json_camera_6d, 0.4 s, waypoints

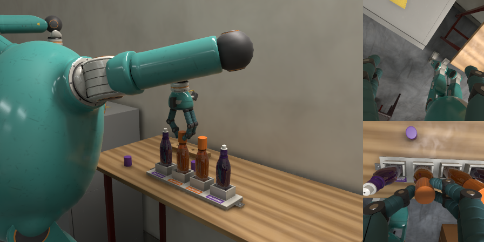R 3 45 1105, 5 96 26, 78 12 -61, 19, tips 0 -19 145, 12 17 147, -12 18 146. L -535 -177 1447, 0 97 26, 97 7 -24, 126, tips 0 75 145, 12 -74 147, -12 -74 147. Base. Camera 501, 0 -97 -26
{"right": {"position": [0.003, 0.045, 1.105], "rotation": [0.623, -0.238, 0.745, 0.780, 0.125, -0.613], "gripper": 0.019, "thumb": [0.000, -0.019, 0.145], "index": [0.012, 0.017, 0.147], "middle": [-0.012, 0.018, 0.146]}, "left": {"position": [-0.535, -0.177, 1.447], "rotation": [0.252, -0.248, 0.935, 0.968, 0.068, -0.243], "gripper": 0.126, "thumb": [0.000, 0.075, 0.145], "index": [0.012, -0.074, 0.147], "middle": [-0.012, -0.074, 0.147]}, "base": [0.000, 0.000, 0.000]}

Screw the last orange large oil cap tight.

{"right": {"position": [0.003, 0.044, 1.105], "rotation": [0.652, -0.228, 0.723, 0.757, 0.132, -0.640], "gripper": 0.021, "thumb": [0.000, -0.020, 0.145], "index": [0.012, 0.019, 0.147], "middle": [-0.012, 0.020, 0.146]}, "left": {"position": [-0.535, -0.176, 1.447], "rotation": [0.253, -0.246, 0.936, 0.968, 0.068, -0.243], "gripper": 0.126, "thumb": [0.000, 0.075, 0.145], "index": [0.012, -0.074, 0.147], "middle": [-0.012, -0.074, 0.147]}, "base": [0.000, 0.000, 0.000]}
